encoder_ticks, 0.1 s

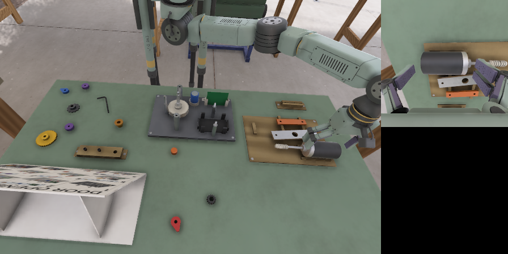R joints -60 100 89 44 84 98 27, 769 417 901, 0 1 -100, -21 -98 -1, 120. Torso joints 607. Base. Camera 1026 -79 1411, -59 12 -80, 14 99 4
1369,3191,3058,2545,3003,3165,2360,120,607,0,0,2048

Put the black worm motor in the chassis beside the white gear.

1365,3183,3061,2554,3006,3156,2356,120,607,0,0,2048
